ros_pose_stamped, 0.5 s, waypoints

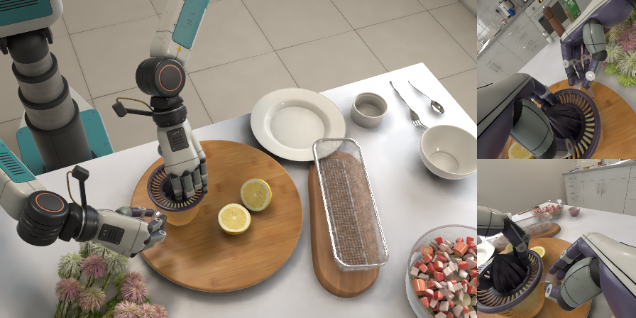R 683 144 131, -42 63 -65, 83 55 0, 13, tips 15 33 122, 21 61 122, 4 62 123, -12 56 120, -28 57 108. L 631 206 148, 0 0 -100, -100 0 0, 51, tips 15 -14 122, 21 -79 123, 4 -79 123, -12 -74 120, -28 -94 102. Camera 1214 48 1056, -53 26 -81, 39 92 5
right_pose: {position: {x: 0.6828, y: 0.1439, z: 0.1309}, orientation: {x: -0.430, y: -0.801, z: -0.197, w: 0.366}}
right_gripper: {position: 0.0134}
right_thumb: {thumb_x: 0.0151, thumb_y: 0.0329, thumb_z: 0.1222}
right_index: {index_x: 0.0205, index_y: 0.0609, index_z: 0.1223}
right_middle: {middle_x: 0.0036, middle_y: 0.0615, middle_z: 0.1233}
right_ring: {ring_x: -0.0124, ring_y: 0.0557, ring_z: 0.1199}
right_little: {little_x: -0.0276, little_y: 0.0574, little_z: 0.1076}
left_pose: {position: {x: 0.6312, y: 0.2063, z: 0.1480}, orientation: {x: 0.707, y: -0.707, z: -0.001, w: 0.001}}
left_gripper: {position: 0.0505}
left_thumb: {thumb_x: 0.0152, thumb_y: -0.0138, thumb_z: 0.1222}
left_index: {index_x: 0.0208, index_y: -0.0793, index_z: 0.1232}
left_middle: {middle_x: 0.0040, middle_y: -0.0793, middle_z: 0.1229}
left_ring: {ring_x: -0.0123, ring_y: -0.0738, ring_z: 0.1196}
left_little: {little_x: -0.0281, little_y: -0.0940, little_z: 0.1023}

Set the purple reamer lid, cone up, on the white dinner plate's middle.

right_pose: {position: {x: 0.6830, y: 0.1436, z: 0.1310}, orientation: {x: -0.432, y: -0.800, z: -0.198, w: 0.366}}
right_gripper: {position: 0.0000}
right_thumb: {thumb_x: 0.0162, thumb_y: 0.0418, thumb_z: 0.1196}
right_index: {index_x: 0.0208, index_y: 0.0579, index_z: 0.1217}
right_middle: {middle_x: 0.0039, middle_y: 0.0562, middle_z: 0.1214}
right_little: {little_x: -0.0276, little_y: 0.0573, little_z: 0.1077}
left_pose: {position: {x: 0.6077, y: 0.2681, z: 0.1819}, orientation: {x: 0.707, y: -0.707, z: 0.000, w: 0.000}}
left_gripper: {position: 0.0357}
left_thumb: {thumb_x: 0.0154, thumb_y: -0.0245, thumb_z: 0.1208}
left_index: {index_x: 0.0203, index_y: -0.0720, index_z: 0.1229}
left_middle: {middle_x: 0.0042, middle_y: -0.0740, middle_z: 0.1219}
left_ring: {ring_x: -0.0123, ring_y: -0.0736, ring_z: 0.1196}
left_little: {little_x: -0.0277, little_y: -0.0936, little_z: 0.1025}
